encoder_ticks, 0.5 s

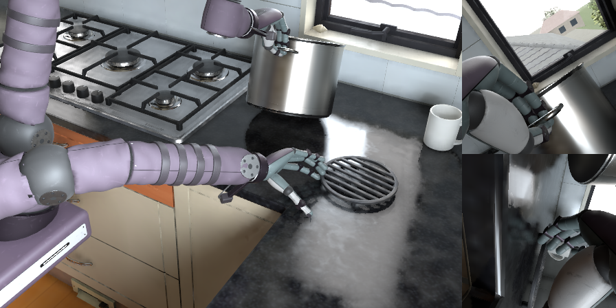R joints -48 87 7 41 128 -2 143, 573 532 15, 82 27 -50, -28 96 5, 114, tips 17 -24 137, 22 109 141, 3 110 140, -12 110 136, -28 111 118. L joints 87 -6 43 99 95 -39 -83, 381 718 241, 12 47 -87, 0 -88 -48, 0, tips 14 -41 138, 20 -47 141, 4 -44 139, -12 -44 136, -27 -44 120. Torso joints 510. Camera 907 -376 789, -42 70 -58, 85 52 1
1505,3035,2126,2509,3504,2026,3672,114,17,-24,137,22,109,141,3,110,140,-12,110,136,-28,111,118,3042,1977,2538,3175,3133,1599,1101,0,14,-41,138,20,-47,141,4,-44,139,-12,-44,136,-27,-44,120,510

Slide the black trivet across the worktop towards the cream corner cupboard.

1537,3063,2200,2467,3493,2002,3605,114,16,-24,137,18,109,140,5,110,140,-12,110,136,-28,111,118,3042,1973,2537,3175,3139,1600,1096,0,19,-67,126,19,-31,132,5,-40,136,-11,-39,133,-27,-46,122,510
